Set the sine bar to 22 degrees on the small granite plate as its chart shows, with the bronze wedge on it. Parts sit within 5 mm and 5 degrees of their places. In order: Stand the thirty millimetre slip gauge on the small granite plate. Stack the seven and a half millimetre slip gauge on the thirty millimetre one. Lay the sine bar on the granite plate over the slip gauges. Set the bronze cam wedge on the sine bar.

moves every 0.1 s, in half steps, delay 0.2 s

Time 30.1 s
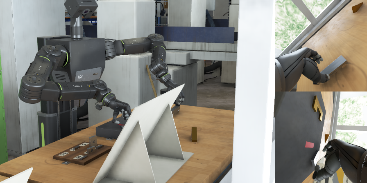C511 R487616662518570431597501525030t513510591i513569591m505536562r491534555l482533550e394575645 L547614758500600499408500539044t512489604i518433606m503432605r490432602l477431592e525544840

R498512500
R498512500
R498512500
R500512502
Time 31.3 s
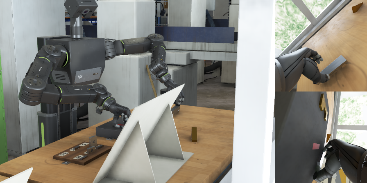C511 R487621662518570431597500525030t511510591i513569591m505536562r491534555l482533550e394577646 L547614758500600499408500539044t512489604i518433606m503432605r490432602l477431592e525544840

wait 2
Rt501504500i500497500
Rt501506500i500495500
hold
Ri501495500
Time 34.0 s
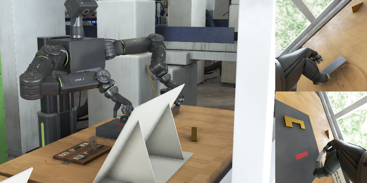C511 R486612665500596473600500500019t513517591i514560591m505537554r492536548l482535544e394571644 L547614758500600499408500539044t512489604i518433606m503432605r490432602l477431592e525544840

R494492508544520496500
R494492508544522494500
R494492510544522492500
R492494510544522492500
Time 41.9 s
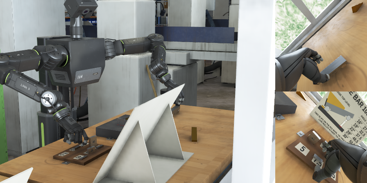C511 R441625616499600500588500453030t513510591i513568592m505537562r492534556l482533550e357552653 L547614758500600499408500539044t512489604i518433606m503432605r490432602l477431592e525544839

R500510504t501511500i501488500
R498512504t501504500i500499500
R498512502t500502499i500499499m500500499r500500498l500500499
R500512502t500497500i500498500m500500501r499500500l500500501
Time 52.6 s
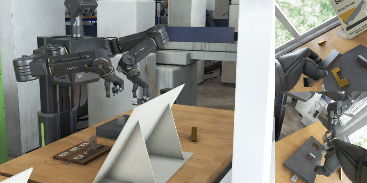C511 R474587662502600505548494587011t515522591i514556591m506536562r492533555l482533550e391553642 L500599699488596474411501545019t513478604i515446606m504446605r490447602l476451592e526530781

L450530446e473538437
L471538471e486538461
L488532489e493528480
L498520500
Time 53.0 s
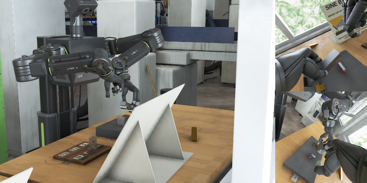C511 R474587662502600505548494587011t515522591i514556591m506536562r492533555l482533550e391553642 L489602686485594469411501545019t512478604i515446606m504446605r489447602l475450592e520533766

hold
hold
hold
hold
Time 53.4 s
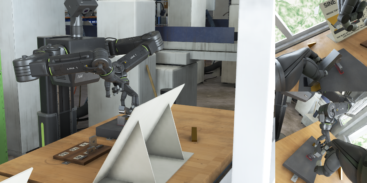C511 R474587662502600505548494587011t515522591i514556591m506536562r492533555l482533550e391554642 L488606685485594468411501545019t512478604i515446606m504446605r489447602l475450592e519537763

hold
hold
R500498506 L500494506
hold
hold
L500494504
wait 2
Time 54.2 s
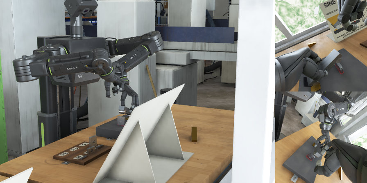C511 R474587662502600505548494587011t515522591i514556591m506536562r492533555l482533550e391554642 L488606685485594468411501545019t512478604i515446606m504446605r489447602l475450592e519537764

Li502514495m500507497l500498499
L500494504
Ll500497499
Lt501472488
Ll500500501
hold
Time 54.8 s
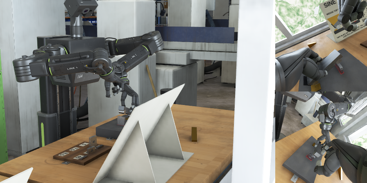C511 R474587662502600505548494587011t515522591i514556591m506536562r492533555l482533550e391554642 L489606685485594468411501545020t511477604i517445606m503445605r489446602l476448591e519537764

hold
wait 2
L498496504498502498500
L498498504496506498500
L496500504496508496500
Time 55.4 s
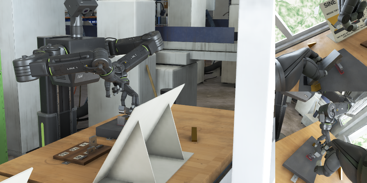C511 R474587662502600505548494587011t515522591i514556591m506536562r492533555l482533550e391554642 L489606685485594468411501545020t511477604i517445606m503445606r489446603l475448592e519537764

L498500504496510494500
L498500504496508494500
L498502504
L498504504
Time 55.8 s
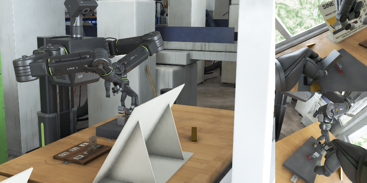C511 R474587662502600505548494587011t515522591i514556591m506536562r492533555l482533550e391554642 L488607685485593467413503548020t511477604i517445606m503445606r489446603l475448592e520537764

L498504504
L500504504
L500504504
L500502504
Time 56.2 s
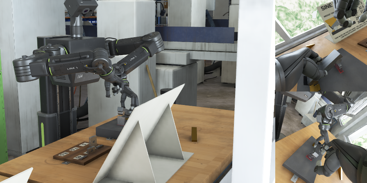C511 R474587662502600505548494587011t515522591i514556591m506536562r492533555l482533550e391554642 L488608685486593467414505550020t511477604i517445606m503445606r489446603l475448592e520538764

L500502504
L500500504
L500500504
L498500504l502501500
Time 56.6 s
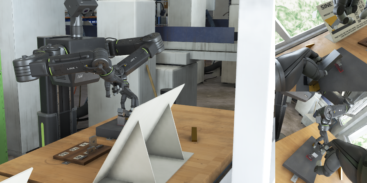C511 R474587662502600505548494587011t515522591i514556591m506536562r492533555l482533550e391554642 L488609685486593467414505550020t511477604i517445606m503445606r489446603l475448592e520539764

Ll503502499
Ll504503499
Ll503504499
L500494504i500512496
Ll500503499
hold
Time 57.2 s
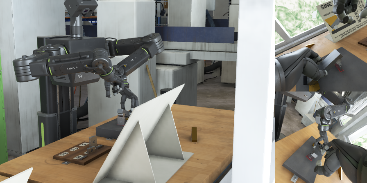C511 R474587662502600505548494587011t515522591i514556591m506536562r492533555l482533550e391554642 L488610685486593467414506550019t511477604i517445606m503445606r489446603l478450591e520540763

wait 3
L498500504t500481494i500508498m500505498r500503499l499499501
Lt500495499i500502500m500501500r500501500l500499500
Lt500501500i500499500m500499500r500499500
Lt500501500i500499500m500499500r500498500l500498500
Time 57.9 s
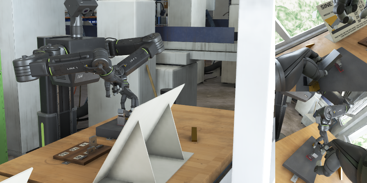C511 R474587662502600505548494587011t515522591i514556591m506536562r492533555l482533550e391554642 L488609685486593467414505550020t512477604i517445606m503445606r489446602l478450591e520540764

Lt500502500i500498500m500498500r500498500l500497500
Lt500502500i500498500m500498500r500497500l500497500
Lt500506499i500494499m500494499r500494500l500492501
L500498502t500506500i500494499m500493499r500493500l499487500
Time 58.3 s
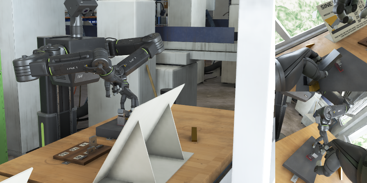C511 R474587662502600505548494587011t515522591i514556591m506536562r492533555l482533550e391554642 L488610685486593467414505550025t512479604i517442606m503443606r489443603l478448591e520540764

Lt501504500m500495499l499488500
Li501498500m500498500l499493500
L502494504i501500500
L504478510
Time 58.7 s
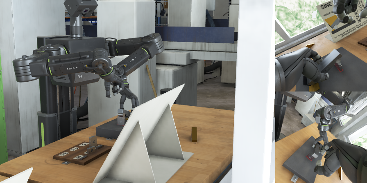C511 R474587662502600505548494587011t515522591i514556591m506536562r492533555l482533550e391554642 L488610685486593467414505550036t512485604i517436605m503436605r489436603l477435591e520540764

L509458520
L524438537
L546432554504498498500e525448567
L573446569506494498500e532454587
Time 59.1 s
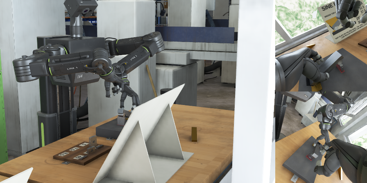C511 R474587662503600505548494587011t515522591i514556591m506536562r492533555l482533550e391554642 L489606687486593466414505550037t512485604i518436605m503436605r489436603l477434592e521538765

L597470580508492496500e534464600
L610494585508490496500e535484608
L616508585508490496500e529494605
L618516583510488496500e526502603
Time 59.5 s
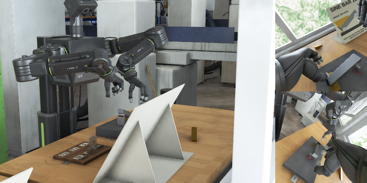C511 R474587662503600505548494587011t515522591i514556591m506536562r492533555l482533550e391554642 L500598697488594469412505548037t513485604i518436605m503436605r489436603l477434592e525531777

L618522583510488498500e520508599
L620524583510486498500e514510595
L620526583510486496500e510512589
L620526583510486496500e505512580
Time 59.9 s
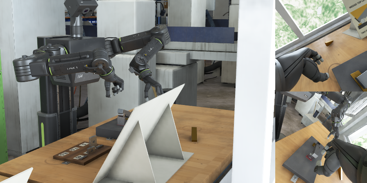C511 R474587662503600505548494587011t515522591i514556591m506536562r492533555l482533550e391554642 L519601710491596473410504543037t513485604i518436605m503436605r489436603l477434592e530531794

L618526583512488497500e503518576
L619528581512488497500e503532576
L619526581510488496500
L617526581508488496500e499546570
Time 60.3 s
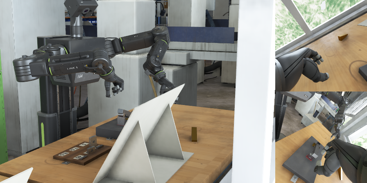C511 R474587662503600505548494587011t515522591i514556591m506536562r492533555l482533550e391554642 L539605723494597478407503537037t513485604i518436605m503436605r489436603l477434592e531532809

L613524579508490496500e497542558
L599524570508492498500e496532546
L585520560506492498500e497522530
L564514545504494498500e497512518
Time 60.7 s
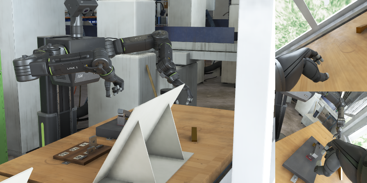C511 R474587663502600505548494587011t515522591i514556591m506536562r492533555l482533550e391554642 L557610735497598482405502531037t513485604i518436605m503436605r489436603l477434592e531539820

L547508532e498504510
L525504521e498500506
Le500504500
hold
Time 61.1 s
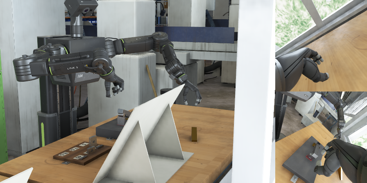C511 R474587663502600505548494587011t515522591i514556591m506536562r492533555l482533550e391553642 L568612742497599485404502529037t513485604i518436605m503436605r489436603l477434592e530541825

L500498502
hold
hold
B500497500
B502491500
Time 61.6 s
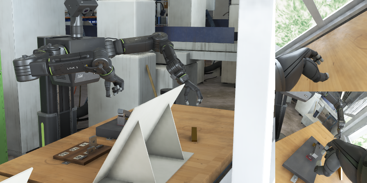C511 R474587663502600505548494587011t515522591i514556591m506536562r492533555l482533550e391554642 L569612743498599485404502528037t513485604i518436605m503436605r489436603l477434592e530542826

B503482500
B505472500
B506463500
B508456500
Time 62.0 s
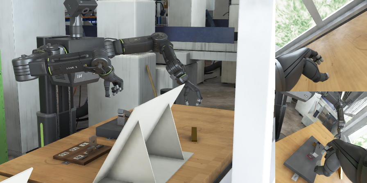C511 R473587660502600505548495587011t515522591i514556591m506536562r492533555l482533550e389554639 L568612741498599484404502528037t513485604i518436605m503436605r489436603l477434592e528542822

B509449500
B510443500
B510438500
B511434500
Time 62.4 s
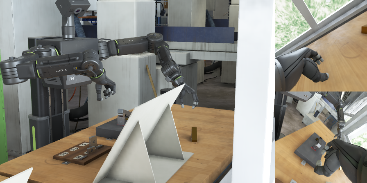C511 R465587644502600505548494587011t515522591i514556591m506536562r492533555l482533550e382554623 L560612724498599485404502528037t513485604i518436605m503436605r489436603l477434592e521542806

B511431500
B512429500
B512429499
B512429500
